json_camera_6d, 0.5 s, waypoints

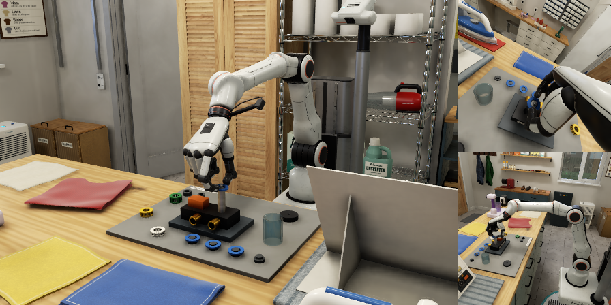R -22 99 1239, 17 97 19, -56 25 -79, 17, tips 24 39 154, 24 91 157, 9 63 92, -15 60 82, -31 59 74. Base. Camera 578, -2 -96 -29
{"arm": {"position": [-0.022, 0.099, 1.239], "rotation": [0.812, -0.030, -0.582, -0.558, 0.249, -0.791], "gripper": 0.017, "thumb": [0.024, 0.039, 0.154], "index": [0.024, 0.091, 0.157], "middle": [0.009, 0.063, 0.092], "ring": [-0.015, 0.060, 0.082], "little": [-0.031, 0.059, 0.074]}, "base": [0.000, 0.000, 0.000]}

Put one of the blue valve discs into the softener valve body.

{"arm": {"position": [-0.022, 0.149, 1.254], "rotation": [0.813, -0.029, -0.582, -0.558, 0.249, -0.792], "gripper": 0.002, "thumb": [0.025, 0.043, 0.153], "index": [0.025, 0.088, 0.155], "middle": [0.009, 0.063, 0.092], "ring": [-0.015, 0.060, 0.081], "little": [-0.030, 0.059, 0.074]}, "base": [0.000, 0.000, 0.000]}
